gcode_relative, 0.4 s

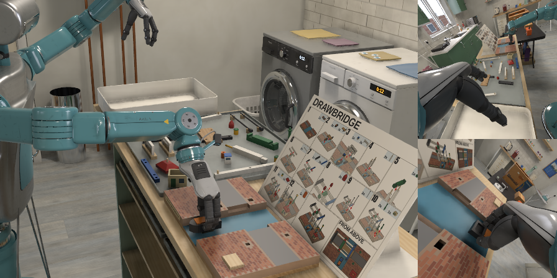R 627 -497 45, 1 1 -100, 22 -98 -1, 27, tips 15 24 124, 21 66 126, 4 67 125. L 506 276 294, -26 -26 -93, -71 71 0, 96, tips 15 12 123, 21 -106 124, 4 -106 125. Base. Camera 463 -1486 673, 15 91 -39, 99 -16 1

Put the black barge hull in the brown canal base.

T1 G91 G1 X0.4 Y-0.3 Z-7.7 A0.0 B0.0 C0.0 S12.0
